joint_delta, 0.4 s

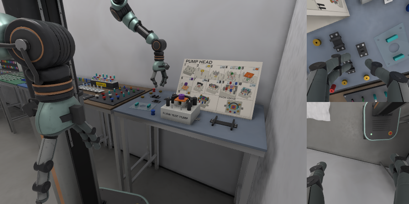R joints -44 19 125 14 -80 -79, 182 -289 138, 0 0 -100, 0 100 0, 126, tips 0 -75 146, 12 74 147, -12 74 147. L joints -44 57 105 47 -55 66, 211 465 116, -1 1 -100, -64 -77 0, 28, tips 0 23 145, 12 -22 146, -12 -22 147. Torso joints 945. Base. Camera 412 -512 374, -22 91 -35, 97 23 -2

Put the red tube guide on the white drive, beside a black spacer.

R500499500499500500500 L459555337668641194501t500500500i500500500m500500500
